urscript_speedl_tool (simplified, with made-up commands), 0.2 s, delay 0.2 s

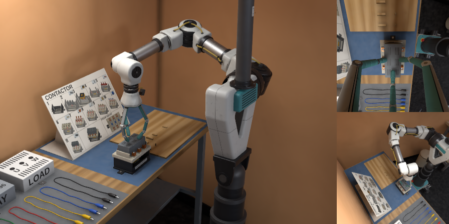R -133 933 1765, 0 100 0, 50 0 -87, 41, tips 0 -27 200, 23 14 200, -23 14 199. Base. Camera 1886, 1 42 91, 100 -2 0

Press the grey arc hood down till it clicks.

speedl(in_tool([0.023, 0.014, -0.134, 0.00, 0.00, 0.00]), a=5)
rq_move(163)
set_thumb([0.000, -0.054, 0.000])
set_index([0.047, 0.029, 0.000])
set_middle([-0.046, 0.027, 0.000])
set_base([0.000, 0.000, 0.00])
